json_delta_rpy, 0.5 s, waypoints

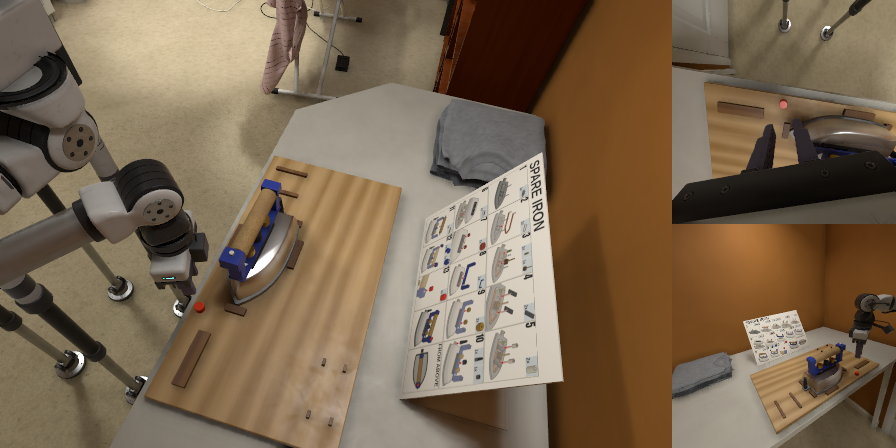R 504 -110 133, 0 0 -100, -38 93 0, 25. Base. Camera 786 -374 752, -10 59 -80, 96 27 7

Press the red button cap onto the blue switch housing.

{"arm": {"position": {"x": -3.7, "y": -2.4, "z": -52.7}, "rotation": {"roll": -0.1, "pitch": -0.1, "yaw": 7.0}}, "base": {"forward": -0.1, "left": 0.3, "turn_left": 0.0}}
